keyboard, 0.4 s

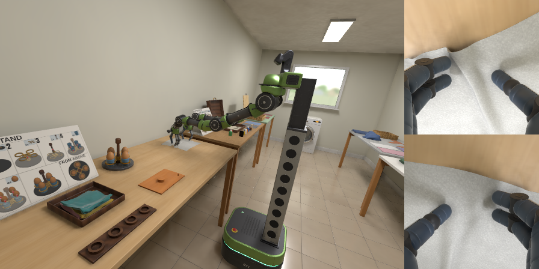R -93 535 1782, -1 100 0, 100 1 -9, 46, tips 0 -32 146, 12 31 146, -12 31 146. L -188 534 1600, 0 100 0, -69 0 72, 45, tips 0 32 145, 12 -31 147, -12 -31 147. Base. Camera 1381, 3 26 97, 99 -11 0

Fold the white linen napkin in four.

R> d1 r2 q1 L> d3 r3 s2
